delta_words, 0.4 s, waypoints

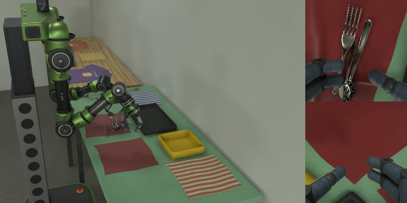R -86 891 1534, 0 100 -1, -96 0 26, 32, tips 0 -24 145, 12 25 146, -12 25 146. L -203 959 1822, 0 100 0, 94 0 33, 33, tips 0 26 129, 12 -25 130, -12 -24 130. Base. Camera 1014, 1 43 90, 100 -3 0

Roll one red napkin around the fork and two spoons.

R left 30 down 40 away 100 ccw 17 close 7t500504499i500496500m500496500 L away 50 ccw 1t500500500i500500500m500500500 B500500500
